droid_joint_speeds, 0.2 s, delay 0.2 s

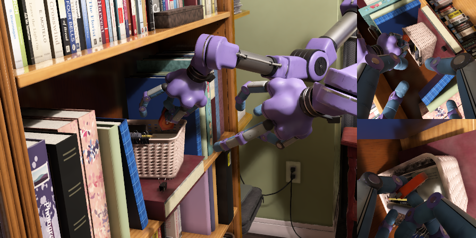R joints 58 -5 51 -2 -115 -32, 817 -366 1039, 22 -60 -77, 47 75 -45, 7, tips 0 -36 180, -26 0 114, 0 -9 160, -70 0 179. L joints 82 0 1 101 -103 -44, 813 5 1117, 3 -93 -37, -35 34 -87, 50, tips 0 35 179, 35 0 179, 0 -35 179, -110 0 179. Camera 1475 764 1426, -50 -82 -28, -84 54 -7

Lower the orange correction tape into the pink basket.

[0.09, 0.01, -0.18, -0.01, 0.04, 0.06, 1.00, 0.000, 0.000, 0.000, 0.000, 0.000, 0.000, 0.000, 0.000, 0.000, 0.000, 0.000, 0.000, 0.00, 0.00, 0.00, 0.00, 0.00, 0.00, 0.74, 0.000, 0.000, 0.000, 0.000, 0.000, 0.000, 0.000, 0.000, 0.000, 0.000, 0.000, 0.000]
